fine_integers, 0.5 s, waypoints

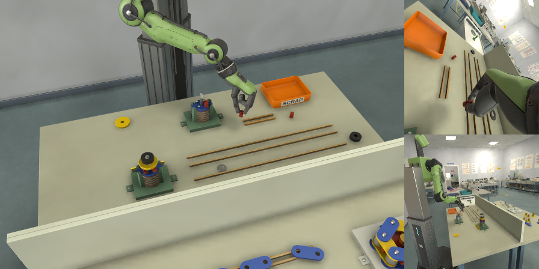R 332 -284 896, 5 -29 -96, 99 17 0, 3, tips 15 33 124, 16 57 126, 7 45 65, -10 42 58. Base. Camera 606 -1186 1749, -30 63 -72, 91 42 -1
33243,-28403,89556,18682,22180,-2731,276,1486,3310,12448,1583,5682,12614,656,4490,6466,-977,4188,5773,0,0,0

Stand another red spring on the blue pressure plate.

23717,-28418,95452,16436,23667,-2616,0,1579,4093,12251,1692,4971,12361,655,4484,6444,-972,4110,5836,-1,0,10
